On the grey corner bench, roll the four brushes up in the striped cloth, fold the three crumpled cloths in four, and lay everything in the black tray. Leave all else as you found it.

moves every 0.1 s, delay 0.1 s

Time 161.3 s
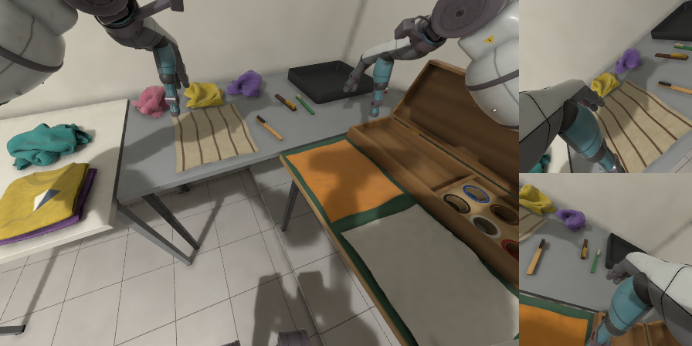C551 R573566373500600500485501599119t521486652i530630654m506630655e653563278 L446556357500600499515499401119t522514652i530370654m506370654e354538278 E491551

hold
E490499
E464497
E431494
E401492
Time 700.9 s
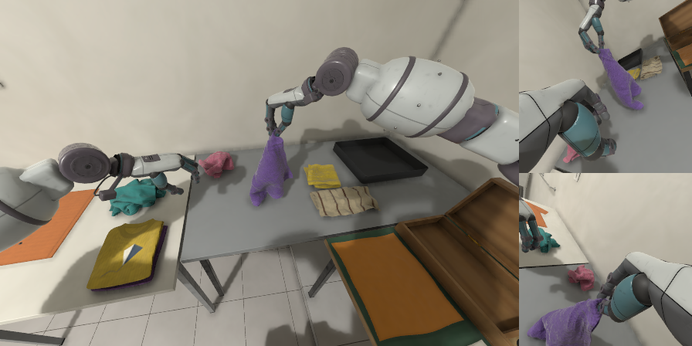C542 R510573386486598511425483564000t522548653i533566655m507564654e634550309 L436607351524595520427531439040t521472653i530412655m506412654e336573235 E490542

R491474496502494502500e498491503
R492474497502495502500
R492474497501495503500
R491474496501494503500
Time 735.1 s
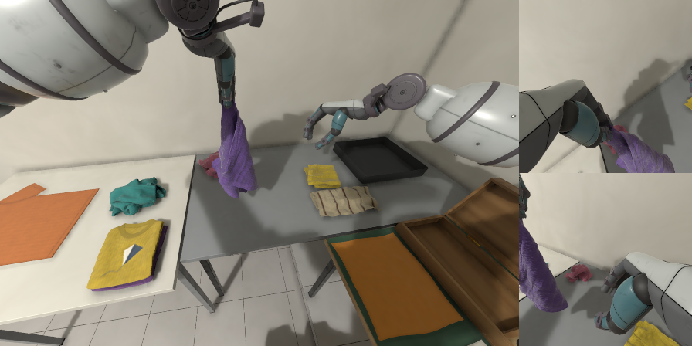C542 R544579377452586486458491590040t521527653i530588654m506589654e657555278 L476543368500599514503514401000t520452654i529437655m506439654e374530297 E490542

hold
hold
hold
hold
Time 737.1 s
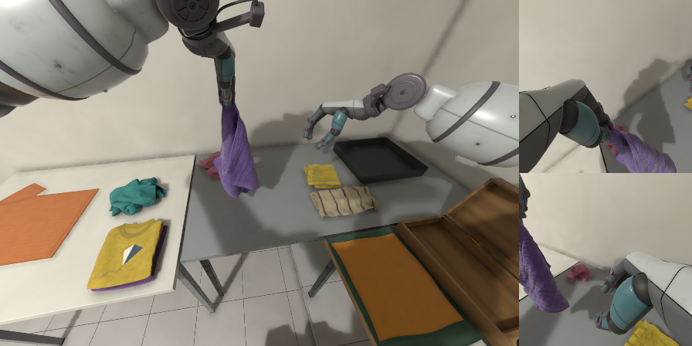C542 R544579377452586486458491590040t521527653i530588654m506589654e657555278 L476543368500599514503514401000t520452654i529437655m506439654e374530297 E490542

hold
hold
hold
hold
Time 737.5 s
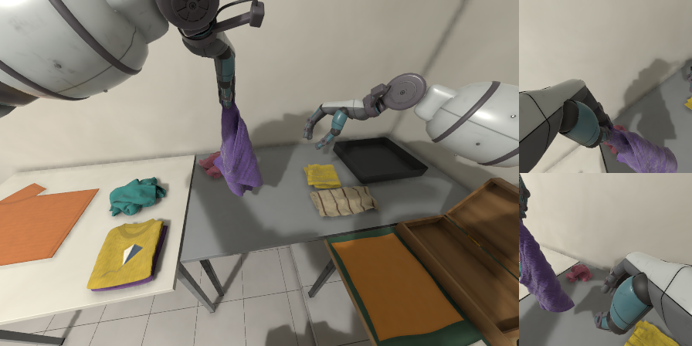C542 R544579377452586486458491590040t521527653i530588654m506589654e657555278 L476543368500599514503514401000t520452654i529437655m506439654e374530297 E490542

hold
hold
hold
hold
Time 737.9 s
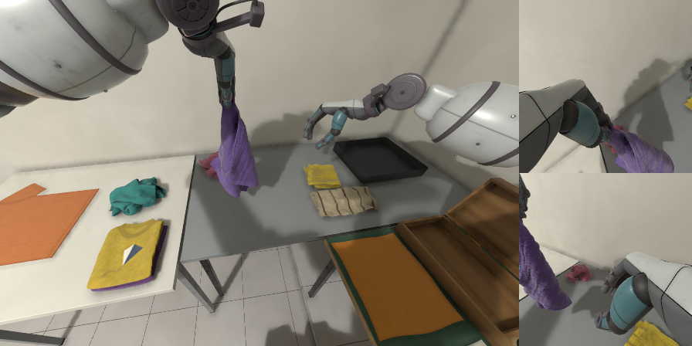C542 R544579377452586486458491590040t521527653i530588654m506589654e657555278 L476543368500599514503514401000t520452654i529437655m506439654e374530297 E490542

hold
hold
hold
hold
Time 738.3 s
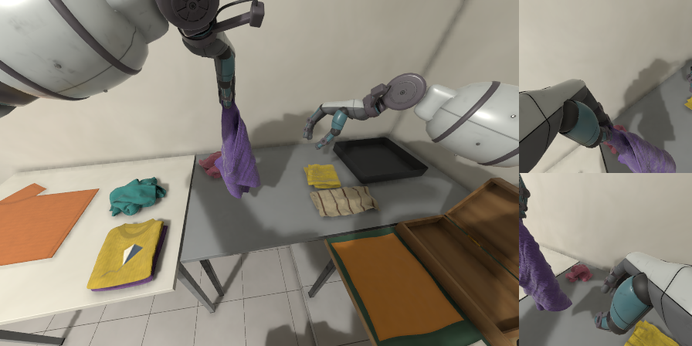C542 R544579377452586486458491590040t521527653i530588654m506589654e657555278 L476543368500599514503514401000t520452654i529437655m506439654e374530297 E490542

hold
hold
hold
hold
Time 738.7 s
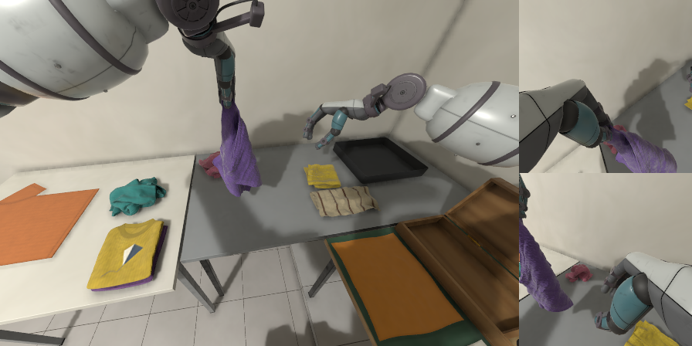C542 R544579377452586486458491590040t521527653i530588654m506589654e657555278 L476543368500599514503514401000t520452654i529437655m506439654e374530297 E490542

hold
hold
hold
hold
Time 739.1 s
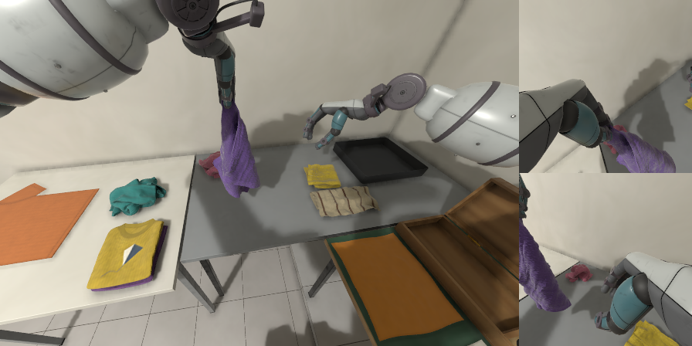C542 R544579377452586486458491590040t521527653i530588654m506589654e657555278 L476543368500599514503514401000t520452654i529437655m506439654e374530297 E490542

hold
R499501501500500501500 L500500500500502500500
R498503501499500501500 L499500499500506500500
R497504502498500502500 L498500499500510500500
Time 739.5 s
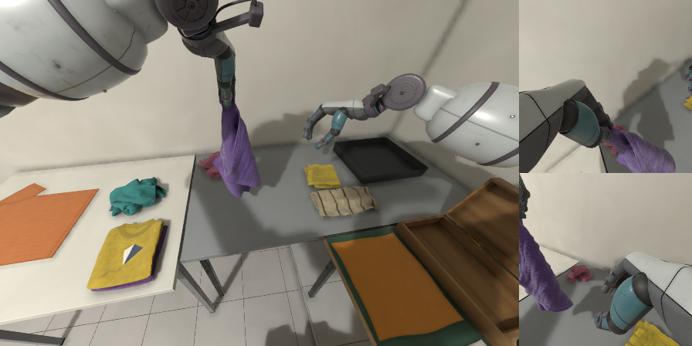C542 R543579378451586485458491590040t521527653i530588654m506589654e657555278 L476543368500599514499514401000t520452654i529437655m506439654e373530297 E490542

R495505502498500502500e499501502 L497500499500512499500
R495505503499500502500e499500502 L497500500500513499500
R496505503498500503500 L498500499500514499500
R496505503498500503500 L498500499500514500500
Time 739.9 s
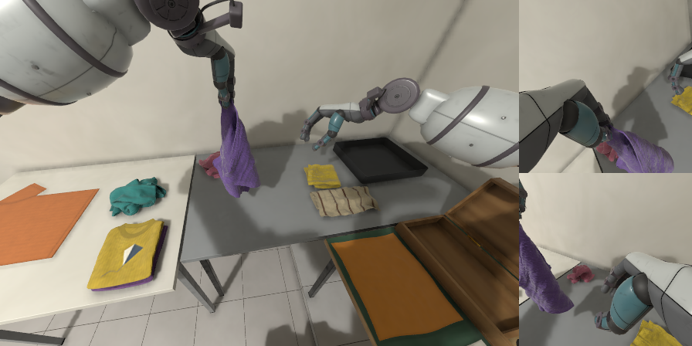C542 R542581379448584484458492591040t521527653i530588654m506589654e656556279 L476543368503599514483514402000t520452654i529437655m506439654e369533294 E490542

R496506502498500503500 L498500500500514500500
R495505502 L498500500500514499500
R496505503498500502500 L498500499500513499500e491506492
R496505503498500503500 L497500499500513499500
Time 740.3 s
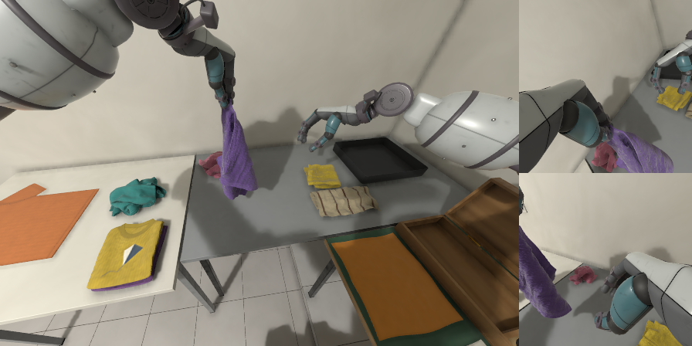C542 R539583380445582481458493591040t521527653i530588654m506589654e655557281 L475543367506599513463514408000t520452654i530437655m506439654e366537291 E490542

R496505502498500503500 L497499499500514499500
R496505502498500502500 L498501499500514500500
R496505503499499502500 L498500500500514500500
R495506503499499503500 L498500500500514499500
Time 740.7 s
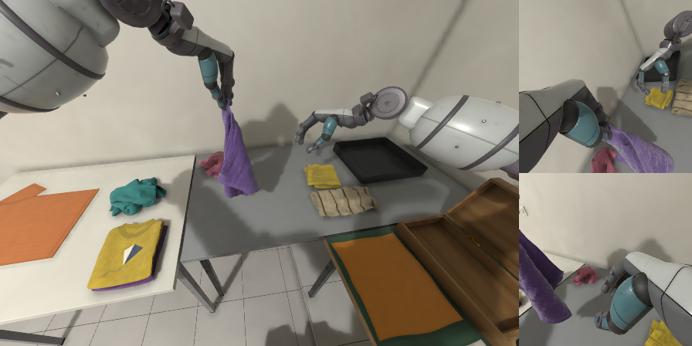C542 R538585381442579479459494591040t521527653i530588654m506589654e654559282 L474543367509599512446515417000t520452654i530437655m506439654e363539289 E490542

R495506503498500503500 L498500500500513499500
R496505502498500502500 L498501499500513500500
R497505502498500502500 L498500499500514500500
R496505502498500503500 L498499499500514499500
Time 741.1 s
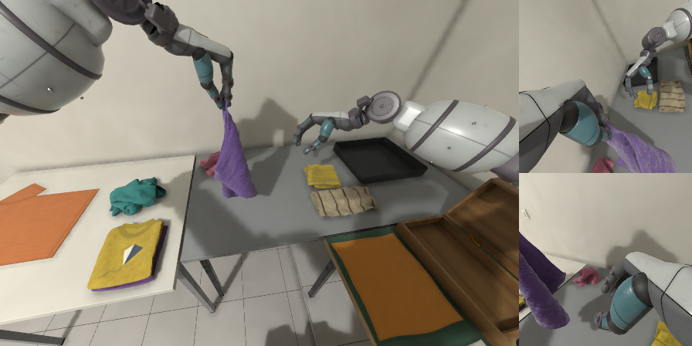C542 R536588382440576476458495591040t521527653i530588654m506589654e653561284 L473543367511599510430515430000t520452654i530437655m506439654e362543288 E490542

R495505503498500503500 L498500500500514499500e501504501
R495505503499500502500 L498501500500513500500
R496505503498500502500 L498500500500513500500
R496505502498500503500 L498500499500514500500
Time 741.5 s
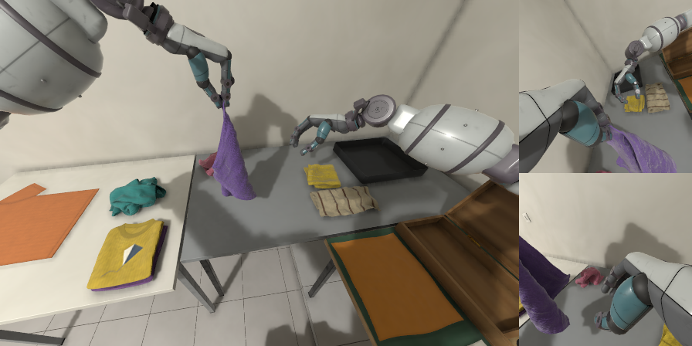C542 R534589382437573474458496591040t521527653i530588654m506589654e652563285 L473543366514599508418516445000t519452654i530437655m506439654e363545288 E490542

R496505502498500503500 L498500499500514500500m501511494
R496505502499500503500 L498501499499514500500
R496505503499500502500 L499501500499513500500
R496506503498500502500 L499500500500513500500
